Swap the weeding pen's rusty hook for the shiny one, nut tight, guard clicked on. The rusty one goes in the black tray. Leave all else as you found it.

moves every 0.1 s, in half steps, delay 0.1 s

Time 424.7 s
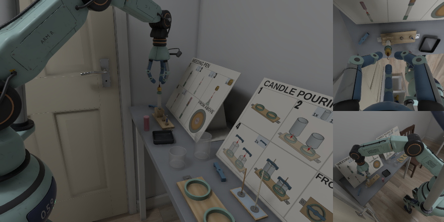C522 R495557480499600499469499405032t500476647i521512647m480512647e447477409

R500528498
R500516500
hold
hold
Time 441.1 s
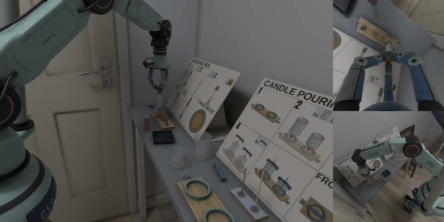C522 R495564480500600500456500590013t500485645i512507645m487507646e448478410

R500500500502388500500
R500500500502388500500
R500498500500388498500
R500500500500386498500
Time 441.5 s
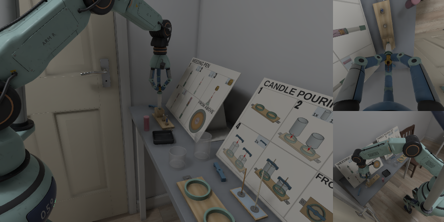C522 R495564480499600500404499526013t500485645i512507645m487507646e448478410

R500500500502386500500
R500498500502388500500
R500498500500396500500
R500500500500434500500
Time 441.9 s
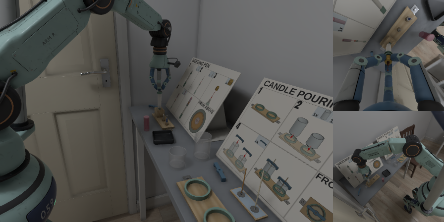C522 R495564480500600500416500445013t500485645i512507645m487507646e448478410

hold
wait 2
Rt500505498i495496497m506496497
Rt500499500i499500500m501500500
Rt500498500i502501500m498501500
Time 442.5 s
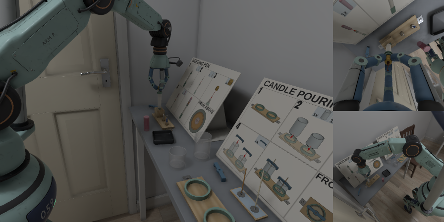C522 R495564480500600500428500430014t500485646i513507645m487508646e448478410

Rt500497500i503502500m497502500
hold
hold
Rt500498500i502501500m498501500
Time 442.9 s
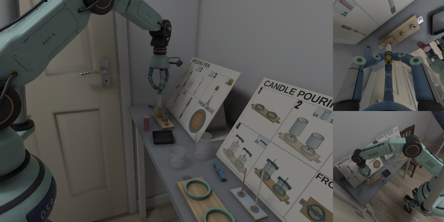C522 R495564480500600500428500431020t500482646i516508645m484509646e448478410

Rt500498501i502502501
R500500500500524500500t500498501i502502501m498501501
R500500500500570500500
R500500500500602500500t500499500i501501501
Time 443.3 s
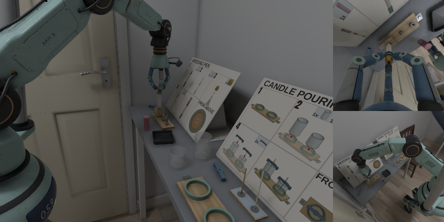C522 R495564480500600500419500441025t500479647i518510646m482510646e448478410

R500500500498612500500
R500500500498612500500
R500500500500612500500
R500498500500614500500
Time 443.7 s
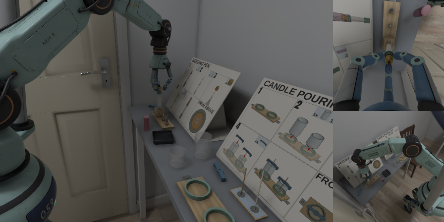C522 R495564480500600500402500521026t500479646i518511647m482511647e448478410

R500500500498612502500
R500500500498612502500
R500500500500614500500
R500498500500612500500
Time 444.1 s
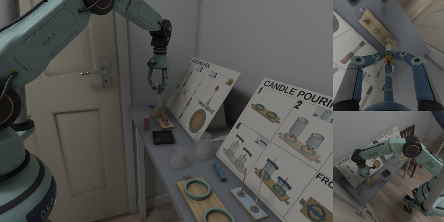C522 R495564480499600500451500587026t500479646i518511647m482511647e448478410

R500500500500612500500
R500502500498612500500
R500500500498614500500
R500500500500614500500
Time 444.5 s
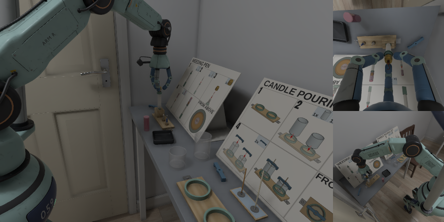C522 R495564480500600500533500594026t500479646i518511647m482511647e448478410

R500500500500612500500
R500500500500612500500
R500500500500612500500
R500498500500614500500
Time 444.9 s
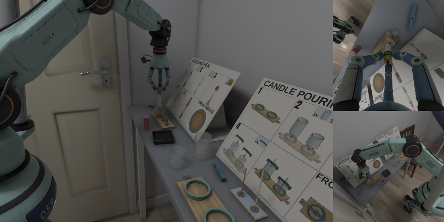C522 R495564480500600500593500537026t500479646i518511647m482511647e448478410

R500500500500612502500
R500500500500614502500
R500500500498612500500
R500500500498586500500t500505500i495497500m505497500
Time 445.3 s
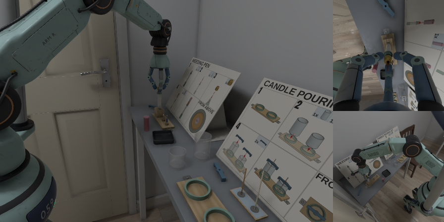C522 R495563480500600500589500455026t500479646i518511647m482511647e448478410

R500500500500544500500
Rt500505500i495497500m505497500
Rt500502500i497498499m503498499
Rt500506498i492495496m508495496
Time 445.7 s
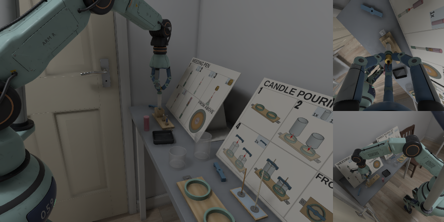C522 R495563480500600500572500430017t500483647i514508647m486508647e448478410

Rt500510495i487492492m513492492
Rt500511494i486492491m515492491
hold
R500498500500474500500i487492493
R500498500500430500500
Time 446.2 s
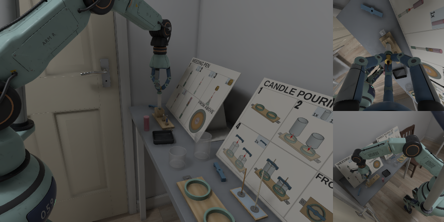C522 R495564480500600500572500431013t500485646i512507646m488507646e448478410

R500500500502398500500
R500500500502388500500
R500498500500386500500
R500500500500388500500
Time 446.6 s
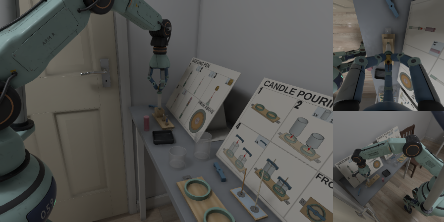C522 R495563480500600500599500490013t500485646i512507646m488507646e448478410

R500500500502388500500
R500498500502386500500
R500500500500386500500
R500500500500388500500
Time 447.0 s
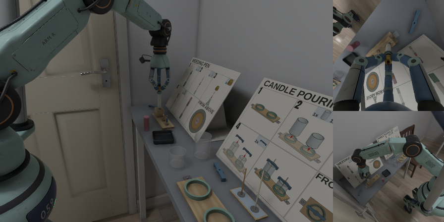C522 R495563480500600500573500568013t500485646i512507646m488507646e448478410

R500500500500386500500
R500500500502386500500
R500500500502388500500
R500498500500388498500
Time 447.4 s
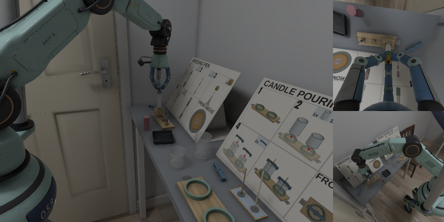C522 R495563480499600500497500600013t500485646i512507646m488507646e448478410

R500498500500386498500
R500500500500388500500
R502500500502386500500
R502500500502386500500
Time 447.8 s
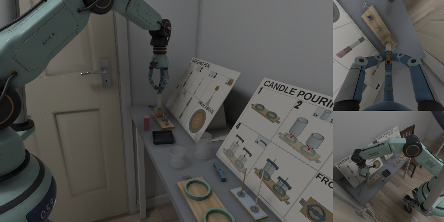C522 R495563480500600500423500564013t500485646i512507646m488507646e448478410

R500500500500388500500
R500500500500386500500
R500498500502388500500t500510495m512492493
R500498500502386500500
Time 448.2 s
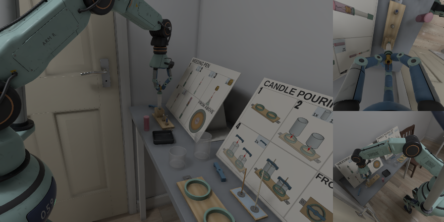C522 R495563480499600500401499484013t500485646i513507646m488507646e448478410

R500500500502412498500
R500500500500458498500
hold
hold
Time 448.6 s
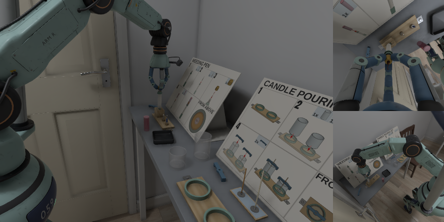C522 R495563480500600500428500430013t500485646i513507646m488507646e448478410

R500494500
R498486500
R498480500
R500482500
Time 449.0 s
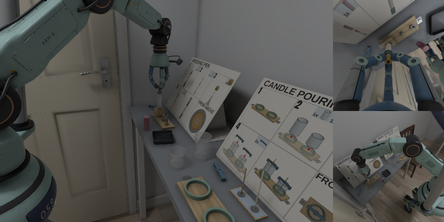C522 R495562480500600500428500430013t500485646i513507646m488507646e448477410

R500490500
R500496500
hold
hold
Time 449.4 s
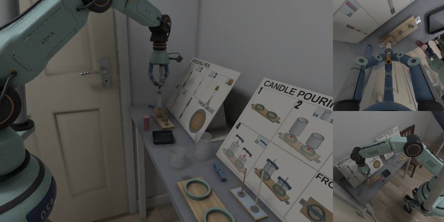C522 R495559480500600500428500431013t500485646i513507646m488507646e448477409

R500484500
R500470500500498502500
R500462500
R500462498500502500500
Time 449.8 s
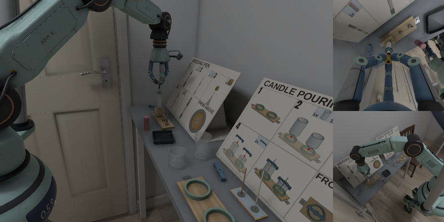C522 R495556480500600500428500430013t500485646i513507646m488507646e447476409

R488462486500518500500i486493492m512492493
R474468469500534500500
R454486448500548500500
R441510435500558500500
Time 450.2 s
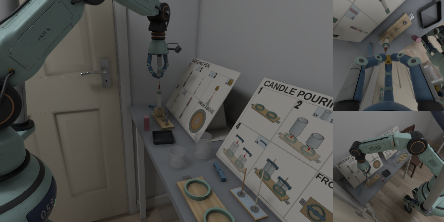C522 R493548477500600500420500440013t500485646i512507646m488507646e445471405

R448546445498562502500
R464576461498562502500
R483594480498562502500
R495600495498562500500
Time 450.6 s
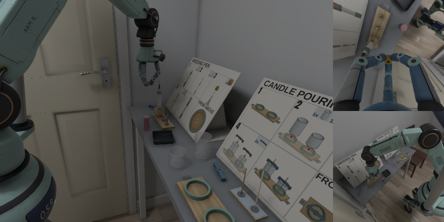C522 R482557465500600500402500481013t500485646i512507646m488507646e440462396

R500602500498558500500
R500602500500548500500
R500598500500528500500
R500594500
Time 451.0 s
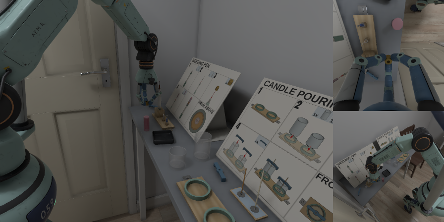C522 R481579465499600500403499523013t500485646i512507646m488507646e444469402

R500574500
R500550500
R500532500
R500522500t500508496i490494494m509494495
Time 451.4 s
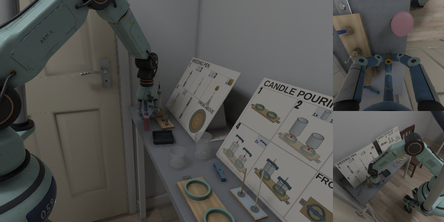C522 R481596464499600499404499527013t500485646i512507646m488507646e448476408

R500512500t500503499i496498499m503498499
Rt500499500i501501500m499501500
Rt500497500i503502500m497501500
Rt500495500i504502500m496502500
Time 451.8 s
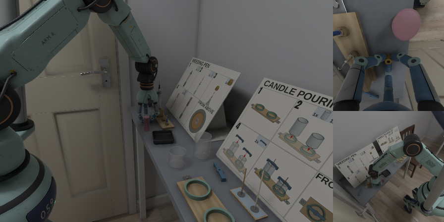C522 R481598464499600500404499527014t500484646i513508646m487507646e449477409

Rt500496500
Ri503502500
Rt500497500
Ri502502501m498502501
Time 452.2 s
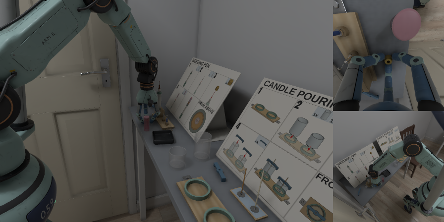C522 R481599464499600500404499527021t500481645i516509646m484509646e449477409

Rt500498501i502501501m497502501
hold
Rt500499501
hold
R498498500
R498476500502500500500
R500446500502500498500t500501500
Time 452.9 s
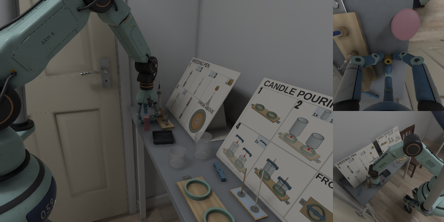C522 R481598464499600500404499527026t500479646i518510646m482510646e449477408

R500418500t500501500
R500402500500502500500t500500501
R500394500500512500500t500499500
R500394500498520500500t500503500i497498500m503498500
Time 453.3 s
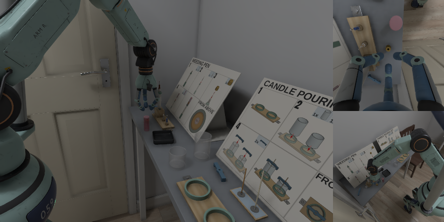C522 R481579465501600501404500529026t500479647i518511646m482510646e444469402

R500394500498526502500t500504498i496497498m504498498
R505398503500528502500t500503500i498498500m503499500
R519406520500528502500t500503499i496498498m504498498
R534420540498528500500t500500501i500500501m500500501
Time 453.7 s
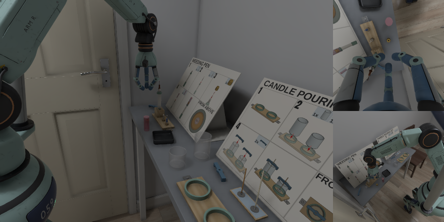C522 R482556465501600501412500547019t500482646i515508646m485509646e439462395

R553454561498528500500t500502499i496498498m504498498
R562490570500528500500t500498501i502501501m498501501
R550534554500522500500t500503499i496498498m504497498
R526564529500516500500t500507497i491495496m509495496
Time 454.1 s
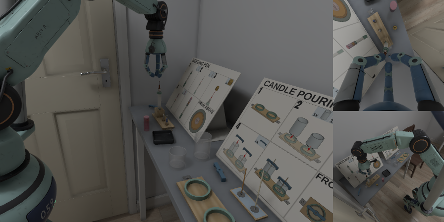C522 R493549477500600500423500564016t500483646i514508645m486508645e444470404

R510558511t500511495i487493493m513493493
R503538504t500496502i505503503m495503503
R500520500m491505505
Rt500492504i511506506m489506506
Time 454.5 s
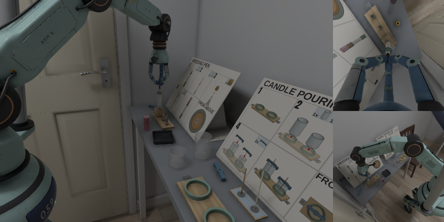C522 R495559480500600500427500568007t500487645i509506644m491506644e447476409

Rt500497501i504502502m496502502
Rt500499500m499500500
Rt500501499
Rt500501500
R502502500i499500499
R502506502
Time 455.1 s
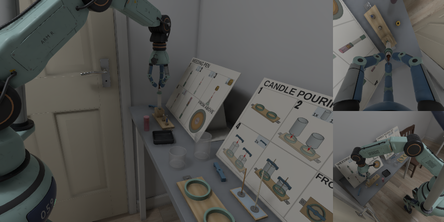C522 R495559480500600500426500568020t500482646i516509647m485509647e447476409

R502508502
R502508500
R500506500
hold
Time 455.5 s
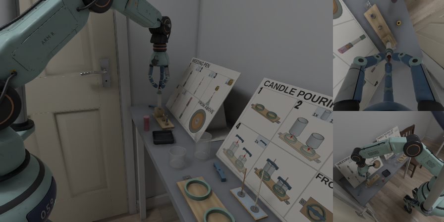C522 R495561480500600500426500568019t500483647i515509646m485509647e448477409

hold
Rt500505500i496497500m505497500
hold
Rt500506500m505497500
